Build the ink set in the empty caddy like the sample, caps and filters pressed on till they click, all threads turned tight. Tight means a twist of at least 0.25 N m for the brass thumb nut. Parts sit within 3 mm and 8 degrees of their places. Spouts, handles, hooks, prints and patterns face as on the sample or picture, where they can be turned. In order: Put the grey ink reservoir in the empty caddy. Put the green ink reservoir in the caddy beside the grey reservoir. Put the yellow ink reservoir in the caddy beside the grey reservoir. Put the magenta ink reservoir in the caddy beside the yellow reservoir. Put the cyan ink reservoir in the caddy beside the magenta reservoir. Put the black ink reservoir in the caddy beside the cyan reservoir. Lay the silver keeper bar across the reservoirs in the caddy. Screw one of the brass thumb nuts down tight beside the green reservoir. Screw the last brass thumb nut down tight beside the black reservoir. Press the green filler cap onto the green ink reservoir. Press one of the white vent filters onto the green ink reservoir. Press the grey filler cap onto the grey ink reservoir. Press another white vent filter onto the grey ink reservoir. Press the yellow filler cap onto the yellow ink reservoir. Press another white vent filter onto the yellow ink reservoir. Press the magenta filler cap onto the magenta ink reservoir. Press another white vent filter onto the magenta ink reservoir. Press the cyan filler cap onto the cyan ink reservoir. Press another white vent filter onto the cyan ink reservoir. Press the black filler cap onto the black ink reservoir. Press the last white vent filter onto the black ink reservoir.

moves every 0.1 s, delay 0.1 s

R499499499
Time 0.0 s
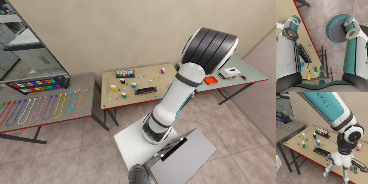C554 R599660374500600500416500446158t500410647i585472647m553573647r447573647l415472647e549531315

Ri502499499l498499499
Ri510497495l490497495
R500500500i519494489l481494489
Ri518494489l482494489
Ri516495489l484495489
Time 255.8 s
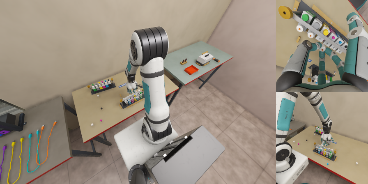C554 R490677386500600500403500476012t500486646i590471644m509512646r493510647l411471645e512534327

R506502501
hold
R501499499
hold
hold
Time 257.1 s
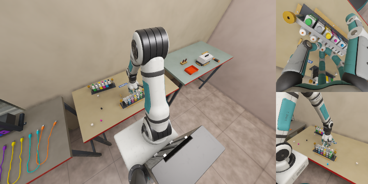C554 R491678387500600500403500476012t500486646i590471645m509512646r493510647l411471645e513535328

R501506501
R501508501
R500509500
R501509499
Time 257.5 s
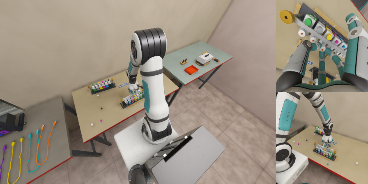C554 R491682387500600500403500476012t500486646i590471645m509512646r493510647l411471645e512537331

R501508499
R501505499r509486490
R501502499
hold
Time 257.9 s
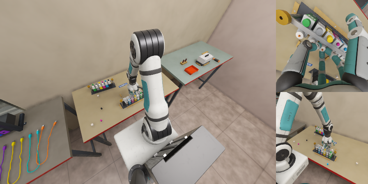C554 R491684387500600500403500476012t500486646i590471645m509512646r492510647l411471645e511538333

R501500499
hold
hold
R501502500t500519488m490485490r511485489
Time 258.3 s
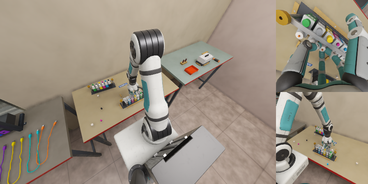C554 R491684387500600500403500476012t500486646i590471645m509512646r492510647l411471645e511538333

R501505500499500500500t500522486m489484488r512483487
R501508499m489483488
R501510499
R501513499t500522485r513483486
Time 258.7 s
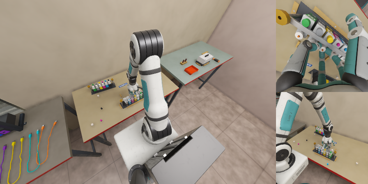C554 R491685388500600500403500476011t500486646i590471645m509512646r493510646l411471645e511538334

R502515499
R502516499
R502517499
hold
hold
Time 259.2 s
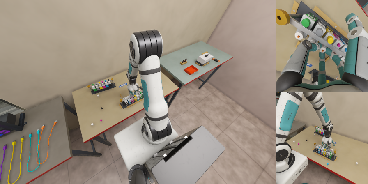C554 R491686389500600501403500476011t500487645i590471645m509512645r493510645l411471645e510539336

R501510499t500516490m491487491r509487491
R501504498t500506497m497495498r503495498
R502500499t500500499m500501500r500501500
R502498499t500500499
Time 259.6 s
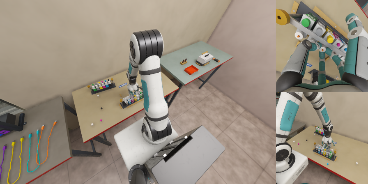C554 R491685388500600500403500476012t500485646i590471645m509512646r493510646l411471645e511538334

R502498499t500500499r500500499
Rt500499500m501500500r500500499
Rt500497500m502502500r499502500
R501498500t500492501i508497496m505506500r495507500l492497496
R501497500t500486501i513496493m507509500r491512500l487496492
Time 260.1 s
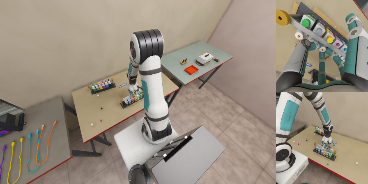C554 R491685387500600499403500476017t500484645i590471645m511515646r491513646l411471645e511538333

R501495500t500484502i513496492m505507501r493509501l487496492
R501488499t500483503i513496491l487496491
R498480497501499501500t500484503i511496492l491497493
R485477486500496500500t500488503i508497493l493497495
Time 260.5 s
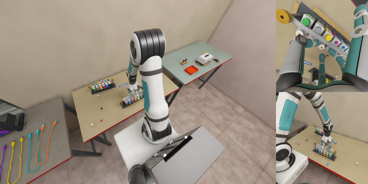C554 R491681387500600500403500476041t500469646i606466635m516522647r484522647l396466636e512537331

R470480474500492500500t500502501i505498496l495498496
R460487466500490500500t500508500l496499497
R456495462500489500500l497499497
R456500462500489500500
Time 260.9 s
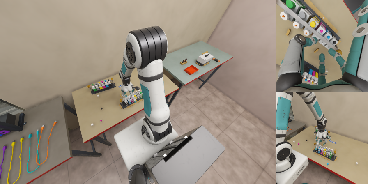C554 R477674375500600500407500464042t500469647i613463629m516522647r484522647l389464631e510532321

R456503462499489501500
R456505463499489501500t500501500
R457507463499489501500
R457509462499489501500
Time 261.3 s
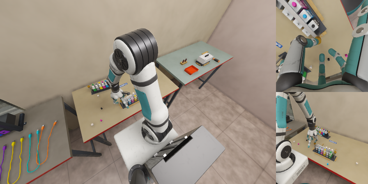C554 R456676357501600500415500448040t500472647i612463629m516522647r484523647l388463629e500532314

R457511462500489501500
R457513463500490501500
R458515464499490501500
R458517464499490501500
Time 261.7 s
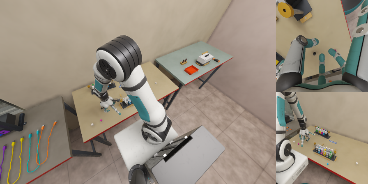C554 R437682341501600500424500435040t500472647i612463630m516522647r484523647l387463629e488536311

R459520465500490501500
R464522469500491501500
R470523474499492501500
R480521483499495501500
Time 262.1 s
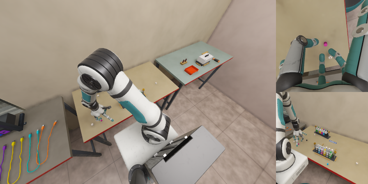C554 R423690329500600500433501426040t500472647i612463630m516522647r484523647l387463629e478542308

R490517490500497501500
R497510496
R500505499
hold
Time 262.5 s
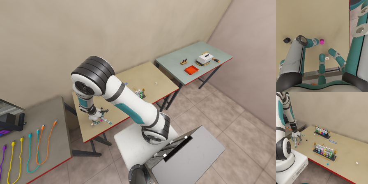C554 R418697325500600500436500423040t500472647i612463630m516522647r484523647l387463629e470548307

hold
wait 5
R502500500t500504500m498497500r502497500
R502503500t500505500m497496500r503496500
R502508500t500505500m497496500r503496500
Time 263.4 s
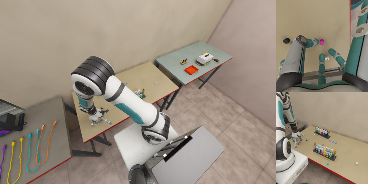C554 R418697325500600500436500423037t500474647i612463630m516521647r484522647l387463629e470548308

R501512500t500505500m497495500r503495500
R501514500500500500500t500505500m497496500r503495500
R502514500t500505500m496495500r503495500
R501510500t500505500m496495500r504495500
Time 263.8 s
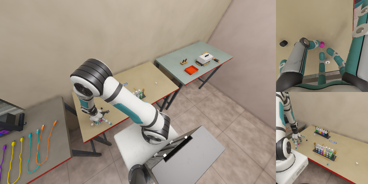C554 R418702325500600500436500423026t500480647i612463630m513517647r487517647l387463629e467551309

R501506500t500506500m496495500r504495500
Rt500505499m496495499r504495499
Rt500506499m496495499r504495499
Rt500503498m498497498r502497498
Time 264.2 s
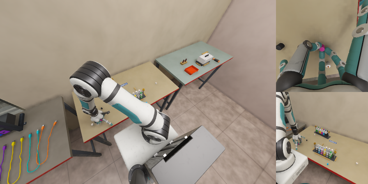C554 R418705325500600500436500423013t500486647i612463630m508512647r491511647l387463629e465553309

Rt500510495i498501502m495493495r506493495l502501502
Rt500516490i495502505m491488491r509488491l504502504
Rt500518489i494502505m490487490r510487490l506502505
Rt500517489i494502505l506502505
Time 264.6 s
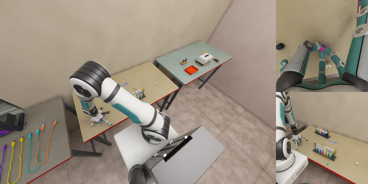C554 R418705325500600500436500423010t500487646i610465632m508510647r492511647l390464631e465553309

R502497499i494502505r509487491l506502505
R502494500t500516490i494502505l506502505
R503487501i494502505l506502504
R508480504i496501503l506502504
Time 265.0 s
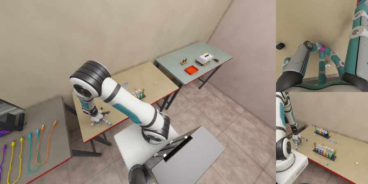C554 R418704325500600500436500423010t500487646i604466637m508510647r492510647l396466636e466553309

R520473513l507502504
R533469522l507502504
R542470528l507502504
R545473531l506502503
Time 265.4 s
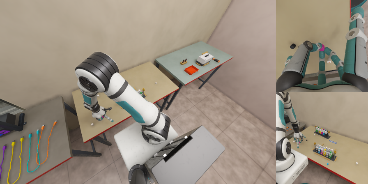C554 R426694330500600500436500423010t500487646i600468640m508510646r492510647l404469641e476544310

R546476531l505502503
R546477532500500499500
R547479532
R548481533
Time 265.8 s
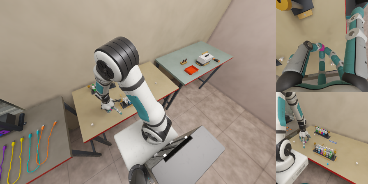C554 R445683344499600499436499423010t500487646i600468640m508510646r492510647l410471645e491535313

R549483533
R549485533
R549487534
R549490534
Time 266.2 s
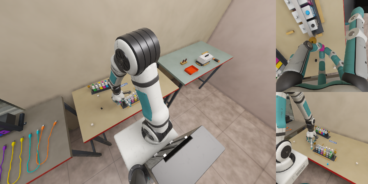C554 R465676358499600499436499423010t500487646i600468640m508510646r492510647l411471645e505531314

R547496532
R542502528
R530507520
R517511512
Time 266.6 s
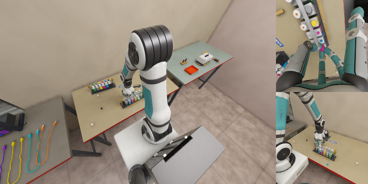C554 R486675373499600499436499424010t500487646i600468640m508510646r492510647l411471645e513531319

R507509505
R503505501
R501501500
hold
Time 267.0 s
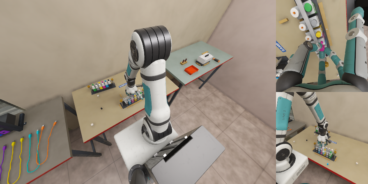C554 R489678375500600499436500423010t500487646i600468640m508510646r492510647l411471645e512532322

hold
R501500499
hold
R501500499
R501501500
R501504500
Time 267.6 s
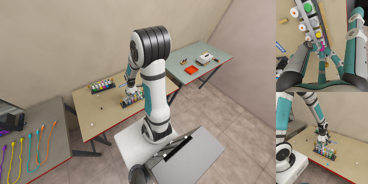C554 R489678375500600500436500423010t500487646i600468640m508510646r492510647l411471645e512532322

R501507500
R500509499
R500510499
R501509499
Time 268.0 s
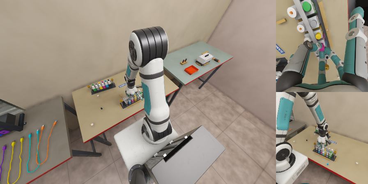C554 R488682375500600500436500423010t500487646i600468640m508510646r492510647l411471645e511534326

R501507500
R501505500
hold
hold
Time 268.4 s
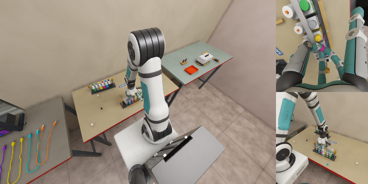C554 R488685375500600499436500423010t500487646i600468640m508510646r492510647l411471645e510535327

R502500499
hold
hold
R501502500t500519488m489486489r510485489
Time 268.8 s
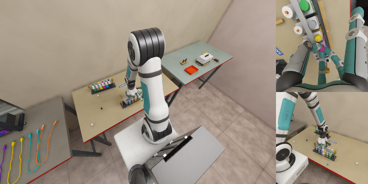C554 R488685376500600500436500423010t500487646i600468640m508510646r492510647l411471645e510535328

R501505500t500521486m488484488r511483487
R501508499t500521485m487484487
R501511499r511483487
R502513499m488483487r512483487
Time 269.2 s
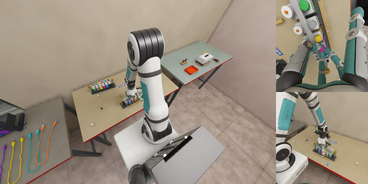C554 R488686376500600500436500423009t500488646i600468640m507510646r492510646l411471645e509536329

R502514500
R502515500
R502516500
hold
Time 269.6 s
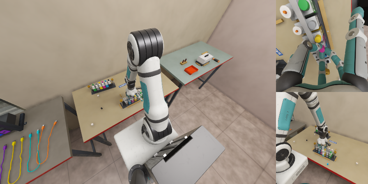C554 R488686377500600500436500423009t500488645i600468640m508510645r493510645l411471645e509536330

hold
R501509499t500516490m491487491r509487491
R501503499t500506497m497495497r503495497
R502500500t500500499m500501500r500501500
R502497500500499500500t500500499
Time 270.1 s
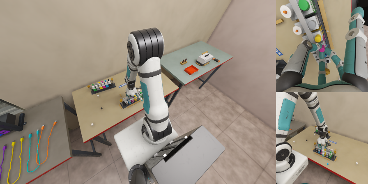C554 R488686376500600500436500423010t500487645i600468640m508511646r492511646l411471645e509536329

Rt500499500m500500499
R501498499m500500499r500500499
Rt500497500m501501499r499501499
Rt500492500i504499497m505506500r496506500l492497496
R501497500t500488500i508497493m507509500r493509500l487496492
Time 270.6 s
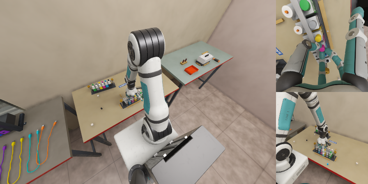C554 R488685375500600500436500423016t500484645i600467640m509513645r491513645l410471645e510535328

R501495500t500486501m507510501r492510501l484495489
R502488501t500487502i506498495m505507501l487496491
R506481502500501500500t500489502i506498495l489496491
R517478513500505500500t500495501l493498495
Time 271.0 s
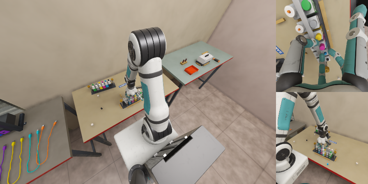C554 R489683376500600500436500423040t500471646i603466637m516522646r484522646l395466636e511534326

R529480525500508500500t500502500i510497492l495498496
R538486534500510500500t500504500
R542494537500510500500i504499496
R543500538500511500500t500502500i502499498
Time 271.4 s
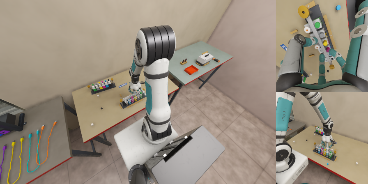C554 R499675385500600500429500430044t500469647i610464631m517524646r483524646l387463629e517532325

R543502538500511499500
R543504538500511499500
R543506538500511500500
R542509537501511500500
